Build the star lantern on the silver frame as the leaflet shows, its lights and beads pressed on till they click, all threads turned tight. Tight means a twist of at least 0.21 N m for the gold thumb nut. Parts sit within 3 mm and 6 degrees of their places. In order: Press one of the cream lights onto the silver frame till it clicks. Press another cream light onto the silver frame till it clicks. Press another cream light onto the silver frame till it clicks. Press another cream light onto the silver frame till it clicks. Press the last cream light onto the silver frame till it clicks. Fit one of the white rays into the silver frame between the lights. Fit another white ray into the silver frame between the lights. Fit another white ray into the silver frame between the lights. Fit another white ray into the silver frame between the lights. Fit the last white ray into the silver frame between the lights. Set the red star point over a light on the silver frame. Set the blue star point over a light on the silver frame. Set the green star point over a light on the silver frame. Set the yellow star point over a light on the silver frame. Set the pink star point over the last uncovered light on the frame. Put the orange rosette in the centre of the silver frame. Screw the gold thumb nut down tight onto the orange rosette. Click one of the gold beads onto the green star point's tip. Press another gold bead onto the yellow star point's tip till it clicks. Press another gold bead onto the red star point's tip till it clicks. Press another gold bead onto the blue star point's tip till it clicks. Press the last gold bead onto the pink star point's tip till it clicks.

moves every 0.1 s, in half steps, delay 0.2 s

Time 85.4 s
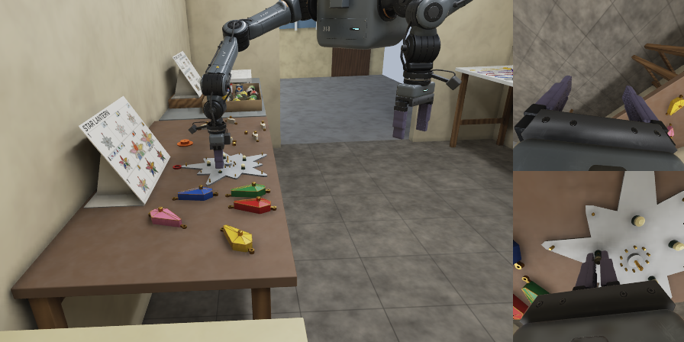C523 R461628568500600500498500600013e479518627 L599576489500600500419500441094e662469498

R500514500
R500512500
R500512500
R500514500
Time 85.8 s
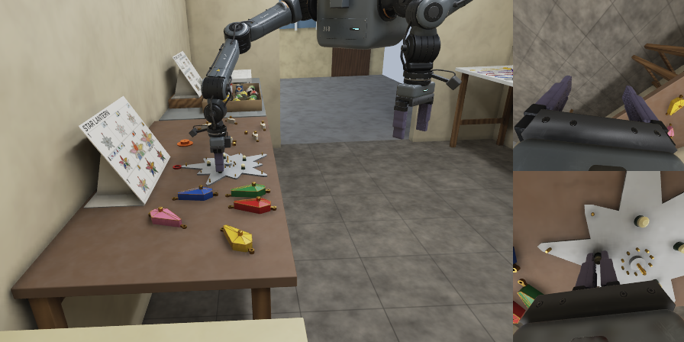C523 R461631568500600500498500600013e481520626 L599576489500600500419500441094e662469498

R500514500
hold
hold
hold
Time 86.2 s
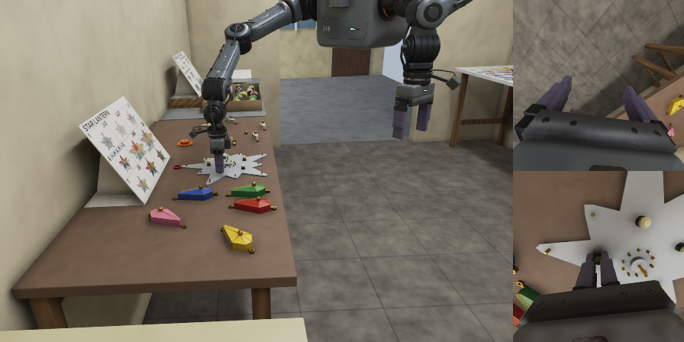C523 R461632568500600500498500600013e481521625 L599576490500600500419500441094e662469498

hold
R500506500
R500500500
R500496500
R500492500
R500492500
R500494500
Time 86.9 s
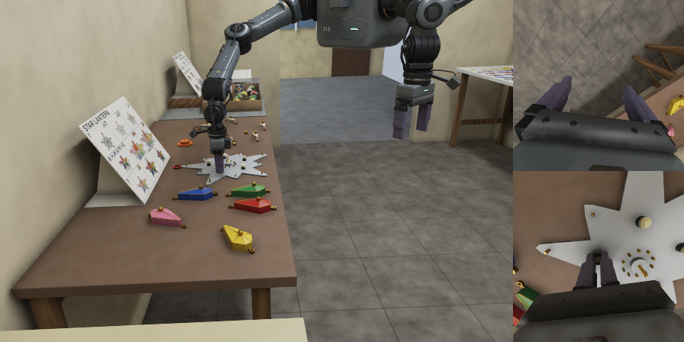C523 R461632568500600500498500600013e481520626 L599576489500600500419500441094e662469498

hold
hold
hold
hold
